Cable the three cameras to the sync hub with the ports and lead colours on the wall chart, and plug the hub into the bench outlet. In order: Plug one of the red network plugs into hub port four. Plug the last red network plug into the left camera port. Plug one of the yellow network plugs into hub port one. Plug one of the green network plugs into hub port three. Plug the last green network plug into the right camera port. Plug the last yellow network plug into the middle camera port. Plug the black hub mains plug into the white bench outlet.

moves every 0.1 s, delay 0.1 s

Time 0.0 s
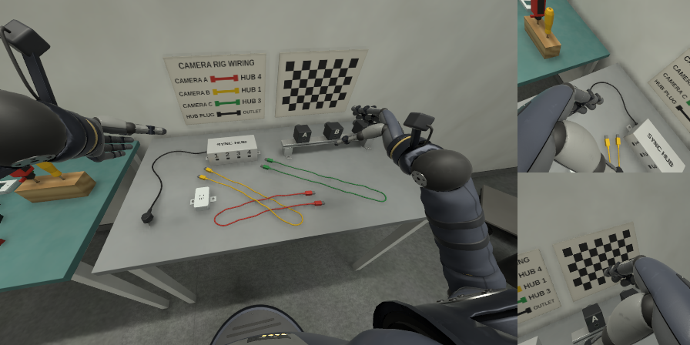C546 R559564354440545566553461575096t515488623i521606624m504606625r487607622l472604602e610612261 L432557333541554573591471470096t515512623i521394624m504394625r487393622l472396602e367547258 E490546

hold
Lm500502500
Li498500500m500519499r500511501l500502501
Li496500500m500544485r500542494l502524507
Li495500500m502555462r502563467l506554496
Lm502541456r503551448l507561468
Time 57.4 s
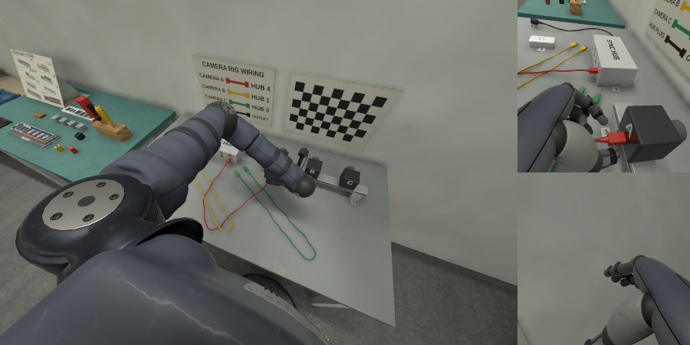C554 R629562277503545589591461516096t515488623i521606624m504606625r487607622l472604602e600609174 L515646363517570570597500476018t515476624i515430625m507456569r490459563l478460558e472571344 E534553

L455493512500491500500m500500502r500501501
L450495516500488500500m499500502r500501501
L449497517500487500500m499500502
L450498517501487501500m500500502
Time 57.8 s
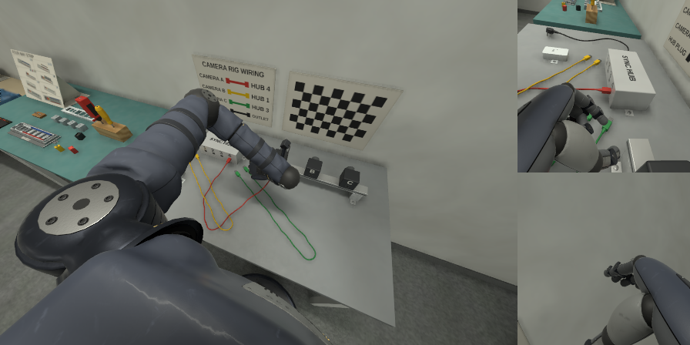C554 R629562277503545589591461516096t515488623i521606624m504606625r487607622l472604602e600609174 L497642368508570571599500489019t515477625i515430625m506456572r490460565l478461559e459566348 E534553

L450499516501487501500
L449500516501486500500
L449501516500486500500
L449502516500487500500
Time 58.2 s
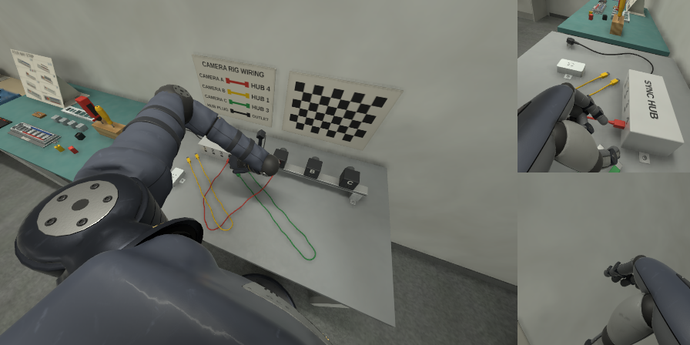C554 R629562277503545589591461516096t515488623i521606624m504606625r487607622l472604602e600609174 L474642375493569572600500509019t515477625i515430625m506456574r490460566l479461559e443563347 E534553

L449503516501487500500
L449503514501487500500
L449505512500487500500
L449507511500487501500
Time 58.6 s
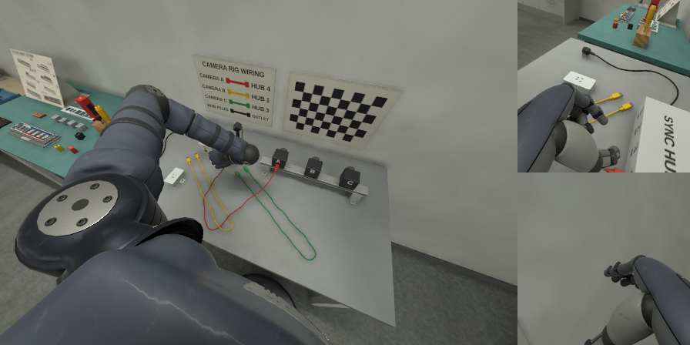C554 R629562277503545589591461516096t515488623i521606624m504606625r487607622l472604602e600609174 L451643382479569570596500528019t515477625i515430625m507456574r490460566l479461559e429562344 E534553

L453511509500488500500
L458514506501490500500
L470518503500494500500
L482519503500497500500
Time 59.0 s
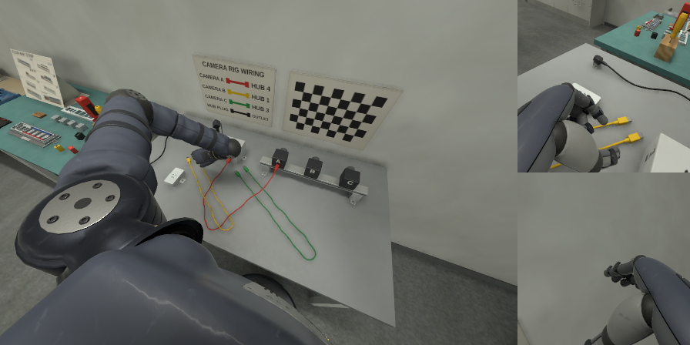C554 R629562277503545589591461516096t515488623i521606624m504606625r487607622l472604602e600609174 L430648385467568565589500545019t515477625i515430625m507456574r490460566l479461559e420563340 E534553

L492512502
hold
hold
hold
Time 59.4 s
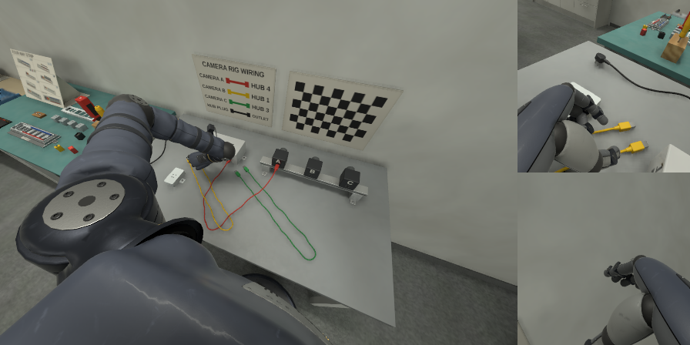C554 R629562277503545589591461516096t515488623i521606624m504606625r487607622l472604602e600609174 L425653386465568564588500547019t515477625i515430625m507456574r490460566l479461559e420566340 E534553

L497506506500499500500
L493513514t500498500i499503500
L490518519500499500500t500495499i500504499
L489520521t500498500i500502500
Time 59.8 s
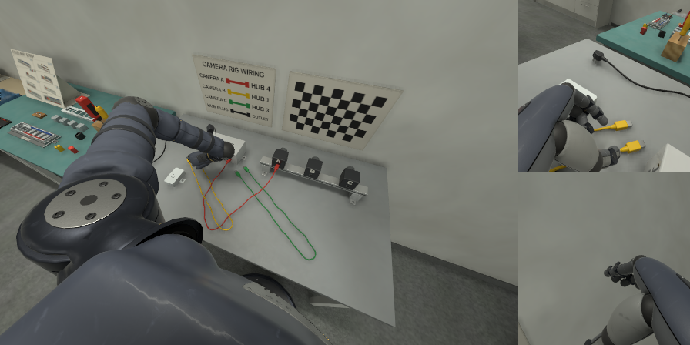C554 R629562277504545589591461516096t515488623i521606624m504606625r487607622l472604602e600609174 L424656389465568564588500548018t515476625i515430625m507456574r490460566l479461559e422567341 E534553

L490520520500499500500t501494499i501505499
L491520518t500501500i500500501
L493519514
L494517510500500500500
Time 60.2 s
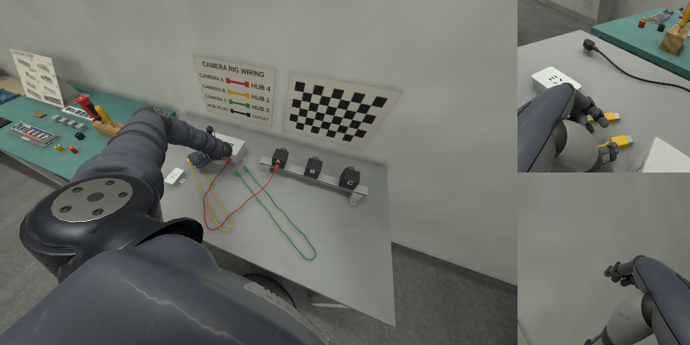C554 R629562277503545589591461516096t515488623i521606624m504606625r487607622l472604602e600609174 L419665398463568564587500550011t515471624i516434625m507456574r490460566l479461559e428574341 E534553

L496514507
L497511504
L499506502
hold
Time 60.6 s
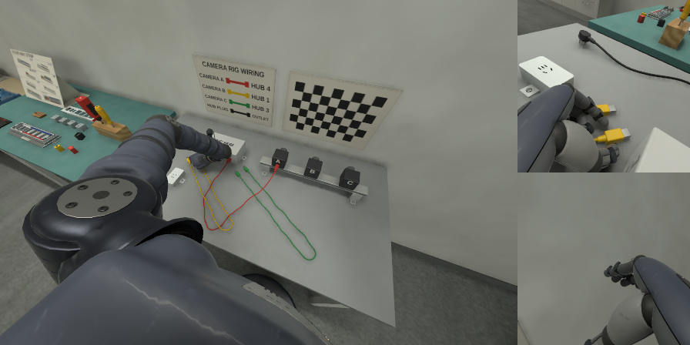C554 R629562277503545589591461516096t515488623i521606624m504606625r487607622l472604602e600609174 L417671401463568563587500550015t515474624i515432626m507456574r490460566l479461559e432580341 E534553

hold
Lt500497500i500506499
Lt500496500
Li500506500
Lt500497500i500504500
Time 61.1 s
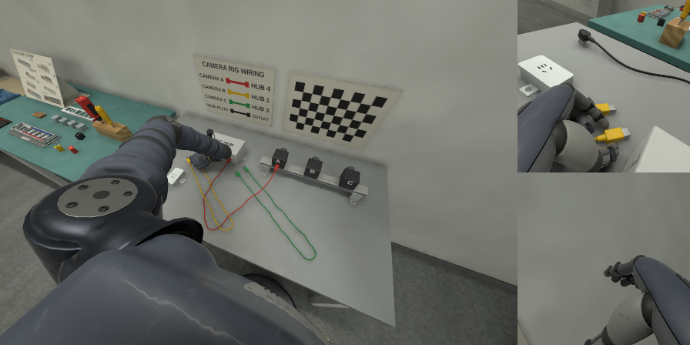C554 R629562277503545589591461516096t515488623i521606624m504606625r487607622l472604602e600609174 L417672401463568564587500550011t515472624i515437625m507456574r490460566l479461559e433580341 E534553

Lt500497500i500504500
Lt500497500i501505500
Lt500499500i500501500
Lt500495499i501506498
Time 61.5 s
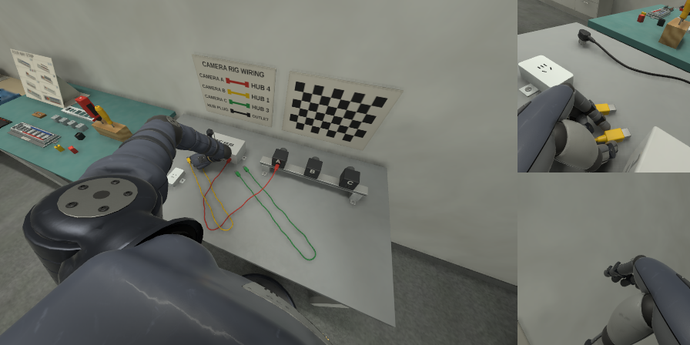C554 R629562277503545589591461516096t515488623i521606624m504606625r487607622l472604602e600609174 L417672401463568564587500550006t515469624i516440626m507456574r490460566l479461559e433580341 E534553

Lt501488496i502512495m500500497r500500497l500500498
Lt502483495i503516494l501500497
Lm500500497r500500497
Lm500500497r500500497l501499498
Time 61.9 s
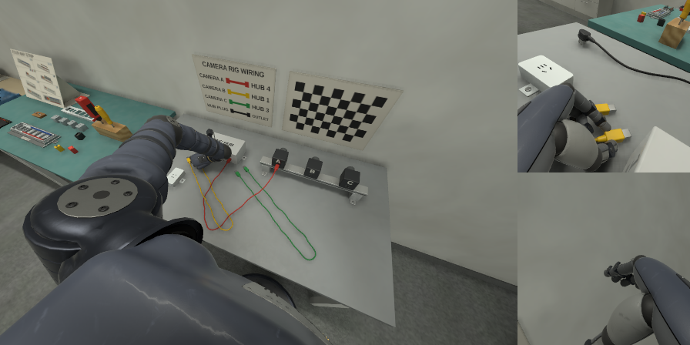C554 R629562277503545589591461516096t515488623i521606624m504606625r487607622l472604602e600609174 L417672401463568564587500550004t515468624i516442625m507456572r490460563l479461558e433580341 E534553

Lt502484495i502516494m500500497r500500497l501500498
Lm500500497l500500498
Lm500500497r500500497l500500498
L500499500
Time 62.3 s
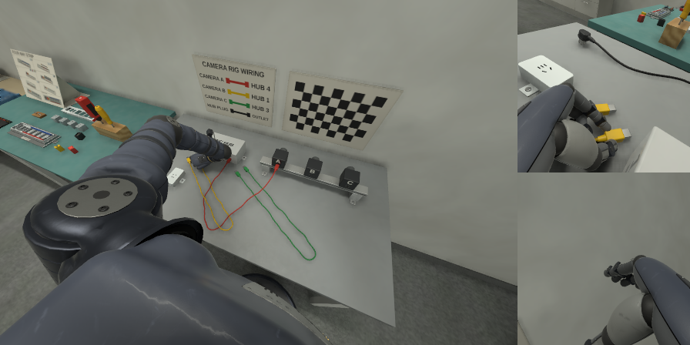C554 R629562277503545589591461516096t515488623i521606624m504606625r487607622l472604602e600609174 L417672401463568564587500550004t515468624i516442625m507456568r490460560l479460555e433580341 E534553

L500493500m500500497r500499497l500499498
L500487499500502500500
L500489498500506500500m500500497l500499498
L500494496499511500500
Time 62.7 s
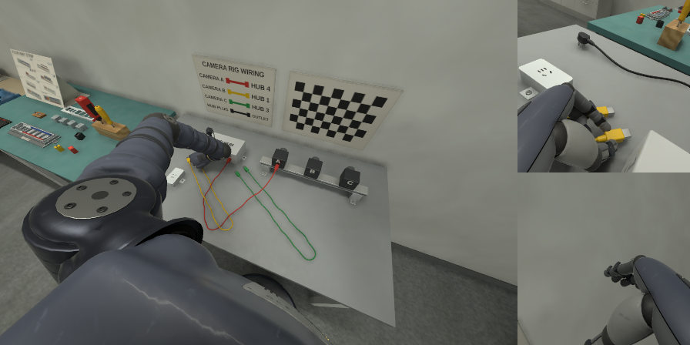C554 R629562277503545589591461516096t515488623i521606624m504606625r487607622l472604602e600609174 L417669401464568564587500549004t515468624i516442625m507456565r490459557l479459553e430578341 E534553

L500496495499514500500m500499498r499499499l500499499
L500496494499516500500
L501496494500517500500
L502497494500517500500r500498499
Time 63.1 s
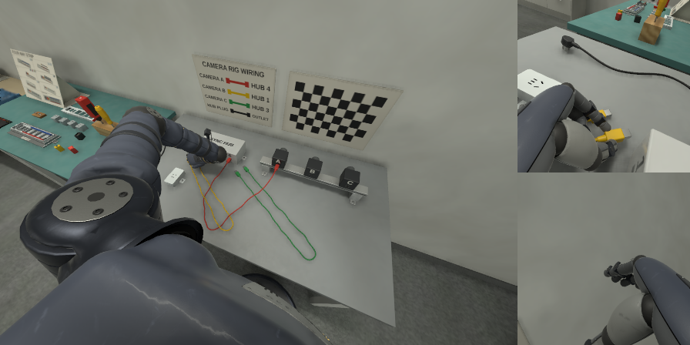C554 R629562277503545589591461516096t515488623i521606624m504606625r487607622l472604602e600609174 L418667400477569569595501531004t515468624i516442625m507455563r490458556l478458551e423573340 E534553

L502497494499517500500e479493491
L502497494499517499500e474495487
L501498494499517499500e476497487
L501498494500517500500
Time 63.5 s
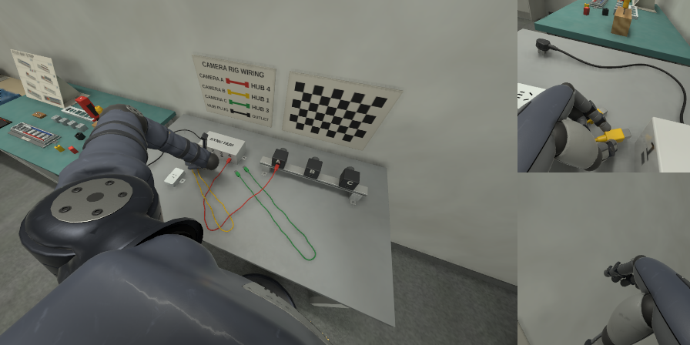C554 R629562277503545589591461516096t515488623i521606624m504606625r487607622l472604602e600609174 L419665397496570572600501505004t515468624i516442625m507455562r490457555l478458551e413569336 E534553

L502497495500517500500
L503497495499516500500
L503498496499514500500
L503499498500512500500
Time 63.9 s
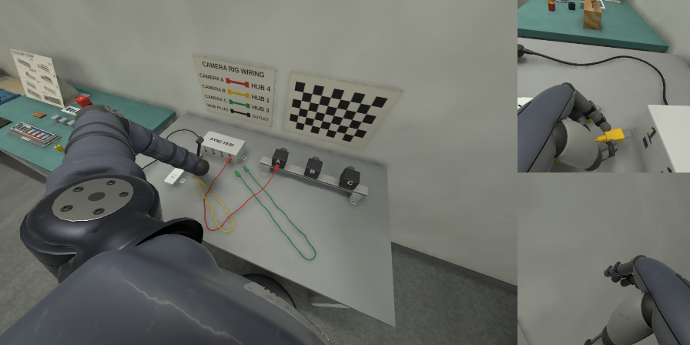C554 R629562277503545589591461516096t515488623i521606624m504606625r487607622l472604602e600609174 L421664395514570570598501480004t515468624i516442625m507455562r490457555l478458551e405567331 E534553

L503501503500508500500
L504502506500504500500
L504501506
hold
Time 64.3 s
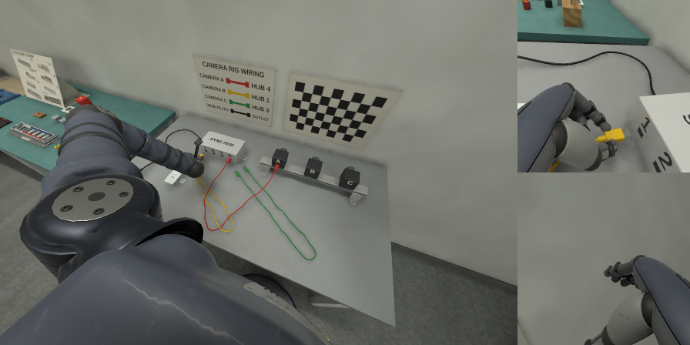C554 R629562277503545589590461516096t515488623i521606624m504606625r487607622l472604602e600609174 L423665396522571567595501468004t515468624i516442625m507455562r490457555l478458551e404566330 E534553

hold
hold
L500500503500502501500
L501500506500503502500
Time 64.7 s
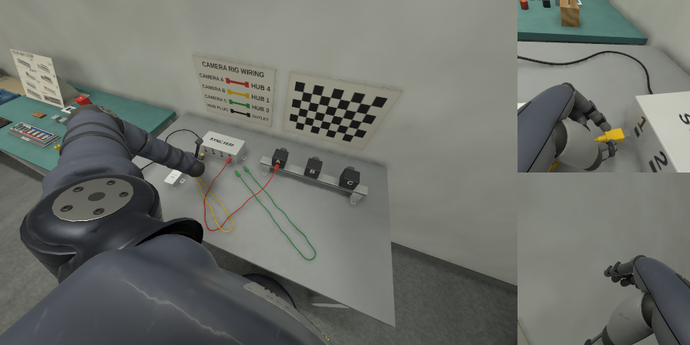C554 R629562277503545589591461516096t515488623i521606624m504606625r487607622l472604602e600609174 L423665396522571567595501468004t515468624i516442625m507455562r490457555l478458551e404566330 E534553

L502500506
L502500505
L502500504
L502500504
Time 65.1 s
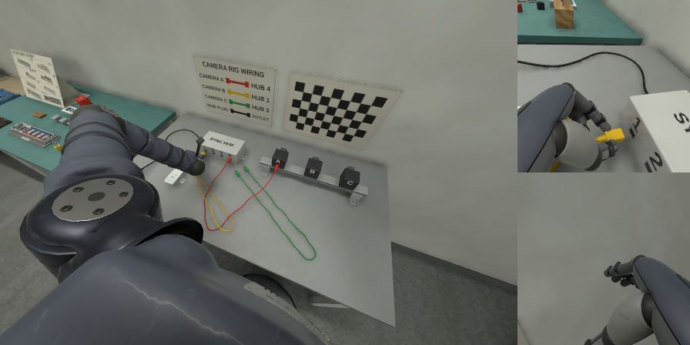C554 R629562277503545589591461516096t515488623i521606624m504606625r487607622l472604602e600609174 L424665399523571567594502465004t515468624i516442625m507455562r490457555l478458551e405566331 E534553

L502500505
L502500505
hold
hold
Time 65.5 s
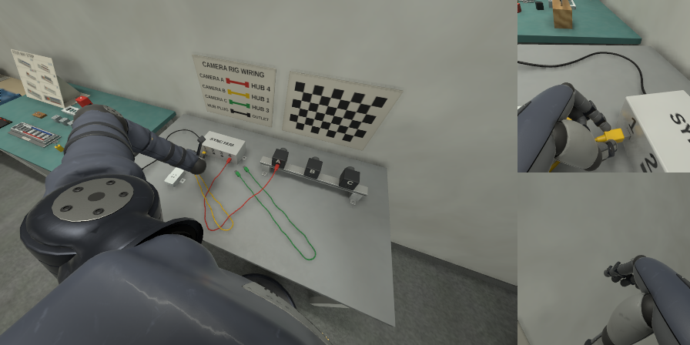C554 R629562277503545589591461516096t515488623i521606624m504606625r487607622l472604602e600609174 L424665400523571567594502465004t515468624i516442625m507455562r490457555l478458551e406567332 E534553

L501500503
hold
L501500503t504480493i503518492
L503500506500498500500t506471487i506527486m500500501r500500501
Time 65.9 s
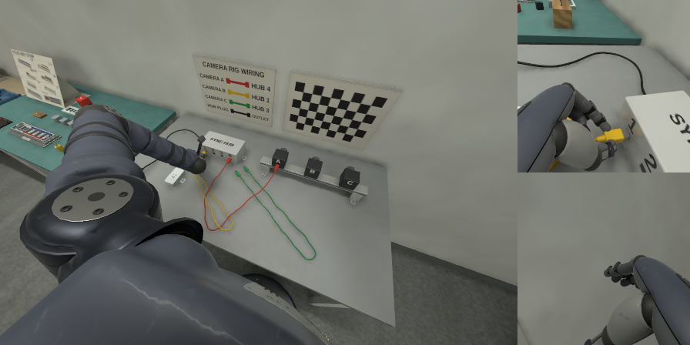C554 R629562277504545589591461516096t515488623i521606624m504606625r487607622l472604602e600609174 L424665401523571567594502465004t514467624i516442625m507455562r490457555l478458551e406567332 E534553

L505500508500496500500t506470487i506528486
L506500510500496500500t506470486i506529485
L507500510501496500500
L508500511501496500500
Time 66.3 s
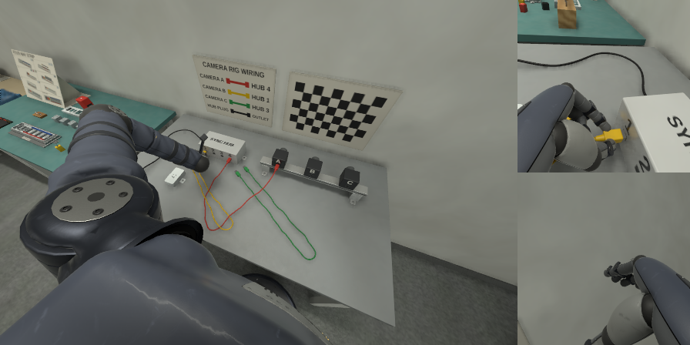C553 R629562277504545589591461516096t515488623i521606624m504606625r487607622l472604602e600609175 L425665402519571567595502470003t513466623i516442625m507455563r490457556l478458551e408567333 E534553

L508502512
L507502513501499500500t506472488i506531485m500500499r500500499
R501501503 L507503514
L505502513500501500500
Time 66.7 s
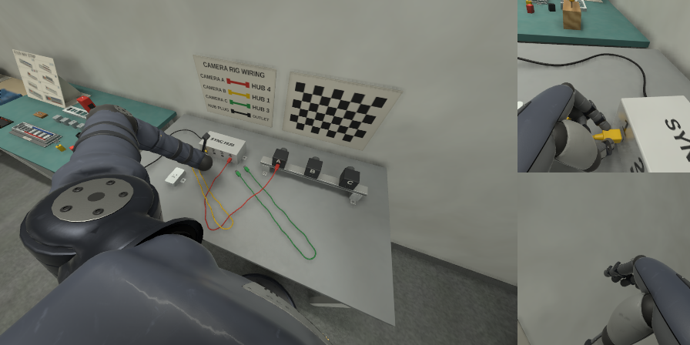C553 R629562277504545589590461516096t515488623i521606624m504606625r487607622l472604602e601609175 L426665404516571568596503474002t512465622i516441625m507455563r490457556l478458551e410568335 E534553

L504500511500502500500
L504500511
L505500510501500499500
R501501505
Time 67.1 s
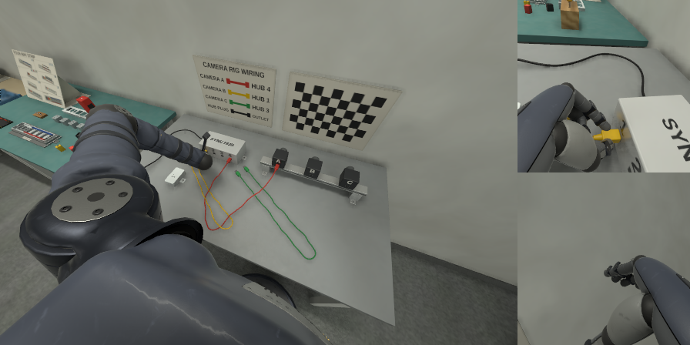C553 R629562277503545589590461516096t515488623i521606624m504606625r487607622l472604602e600609175 L426665404517572568596503473002t511465622i516441626m507455563r490457556l478458551e410568335 E534553

L505501510501500500500
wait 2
L505502510
hold
L505501509
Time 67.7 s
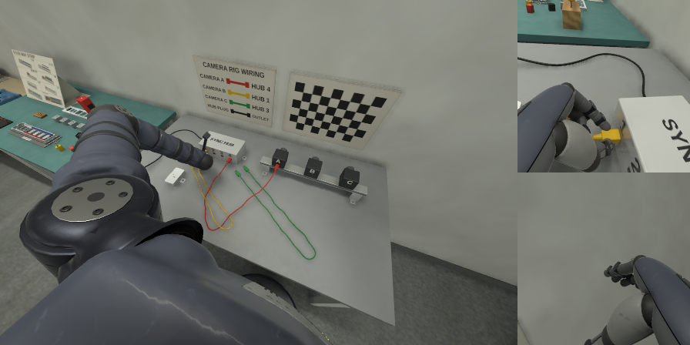C553 R629562277504545589590461516096t515488623i521606624m504606625r487607622l472604602e601609175 L426665404516571568597503474002t511464622i516441626m507455563r490457556l478458551e410568336 E534553

L503501505
L501501501500500500500
L500500499
L499499497500500500500
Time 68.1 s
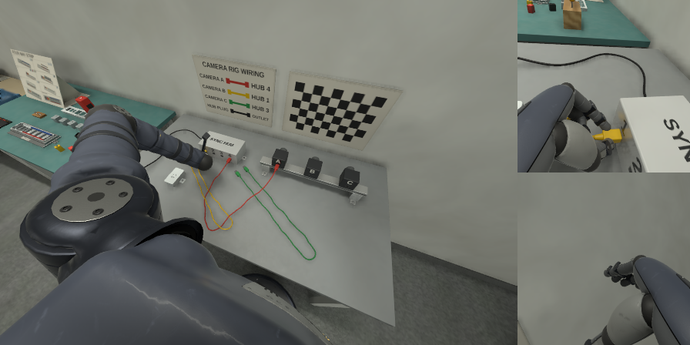C554 R629562277504545589591461516096t515488623i521606624m504606625r487607622l472604602e600609174 L426665403516572568597503475002t512465623i516441626m507455563r490457556l478458551e410568334 E534553

hold
hold
R500500499 L499499498
R500500500 Lt505471488i506531484
hold
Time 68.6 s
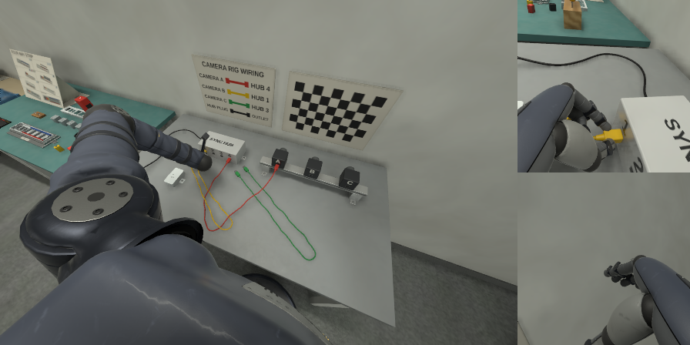C554 R629562277504545589590461516096t515488623i521606624m504606625r487607622l472604602e600609174 L426664402516571568597503475002t513466623i516442626m507455562r490457556l478458551e409568333 E534553

R500500499 Lt503478491i504524489
L499500499t501492497i501508497
R500500498 L500500500t500501500i500499500
Lt500502500i499498500
Lt500503500i500497500
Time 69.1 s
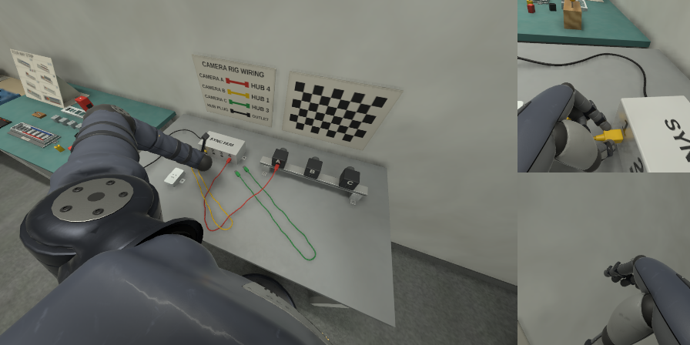C554 R629562277504545589591461516096t515488623i521606624m504606625r487607622l472604602e600609174 L426664402516571568597503475004t513467623i516440626m507455562r490457556l478458551e409568334 E534553

Lt501504500i500496500
Lt502507500i500492499m500501505r500502504l501502502
Lt502505501m500501504r500501504l500501503
Li499496500m499501507r500502507l501502506
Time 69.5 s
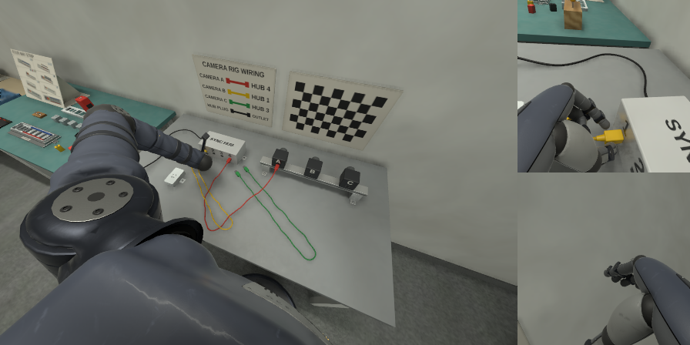C554 R629562277503545589591461516096t515488623i521606624m504606625r487607622l472604602e600609174 L426664402516571568597503475012t513472623i516435626m507455563r490458556l478459551e409568333 E534553

Lm499500506l500500504
Ri499500500m500493500r500499500 Lm500500506r500500504l500500502
Ri497500500m500467494r500480501l501492504 Li500501500m500501504r500500502l500500502
Ri495500500m501445473r501448487l503463506 Lm500500502r500500502
